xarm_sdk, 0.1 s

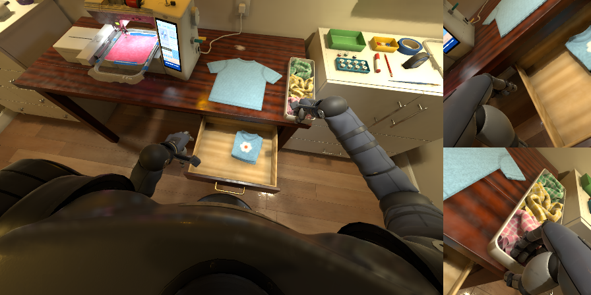R 576 -245 237, 0 0 -100, 100 4 0, 23, tips 15 28 125, 21 65 125, 4 66 125, -13 66 122, -28 68 110. L 325 196 234, 1 0 -100, -100 0 -1, 96, tips 15 12 123, 21 -106 124, 4 -106 125, -13 -107 122, -28 -104 102. Base. Camera 110 11 802, 41 8 -91, 19 -98 0
right.set_servo_cartesian([575.6, -244.9, 236.6, 179.7, 0.0, 92.1])
right.set_gripper_position(202)
right.move_thumb(15.1, 27.7, 124.5)
right.move_index(21.0, 65.5, 125.3)
right.move_middle(3.7, 65.6, 125.3)
right.move_ring(-12.5, 65.8, 121.6)
right.move_little(-27.9, 67.9, 109.6)
left.set_servo_cartesian([324.7, 195.9, 234.2, -179.2, 0.1, -90.0])
left.set_gripper_position(850)
left.move_thumb(15.0, 12.0, 123.1)
left.move_index(21.0, -105.6, 124.2)
left.move_middle(4.0, -106.2, 125.3)
left.move_ring(-12.6, -106.9, 121.5)
left.move_little(-28.2, -104.4, 102.2)
base.move(0.0, 0.0, 0.0)

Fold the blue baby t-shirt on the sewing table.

right.set_servo_cartesian([575.7, -244.9, 239.1, 179.7, 0.0, 92.1])
right.set_gripper_position(214)
right.move_thumb(14.9, 26.1, 124.6)
right.move_index(21.0, 67.3, 125.2)
right.move_middle(3.6, 67.6, 125.3)
right.move_ring(-12.6, 68.0, 121.7)
right.move_little(-27.9, 70.0, 109.6)
left.set_servo_cartesian([327.7, 195.9, 234.6, -179.2, 0.2, -90.5])
left.move_thumb(15.0, 8.0, 123.6)
left.move_index(21.1, -101.7, 124.7)
left.move_middle(4.0, -102.2, 125.3)
left.move_ring(-12.6, -102.9, 121.5)
left.move_little(-28.2, -101.4, 103.7)
